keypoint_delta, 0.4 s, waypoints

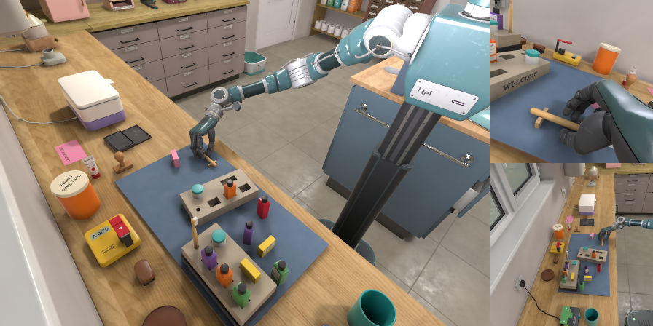R -109 664 717, 6 85 -52, -69 -34 -64, 19, tips 15 30 124, 24 64 126, 6 64 126, -10 41 66, -21 39 59. Camera 696, 4 70 71, 100 -6 0

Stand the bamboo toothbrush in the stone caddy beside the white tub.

R500502500498499497504502502t499502501i500496500m500496500r500500500l500500500
